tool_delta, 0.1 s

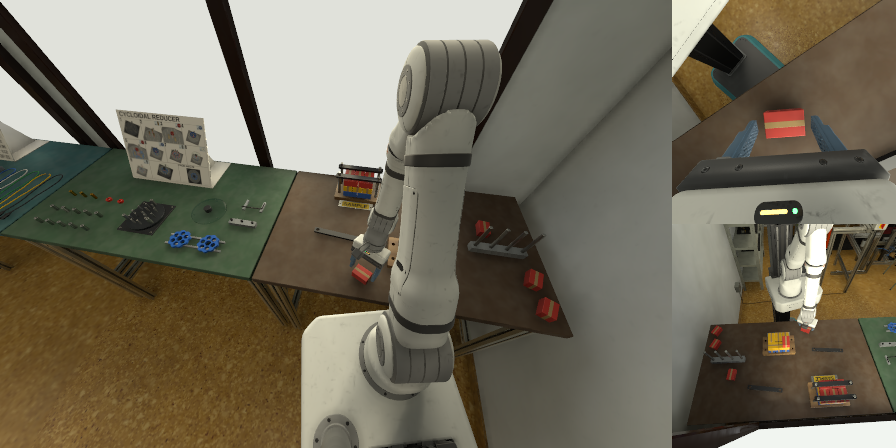R 92 697 337, -17 96 -22, -79 0 62, 76. Base. Camera 741, 0 79 61, 100 0 0

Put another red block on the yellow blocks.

R496500515500501500492 B500500500
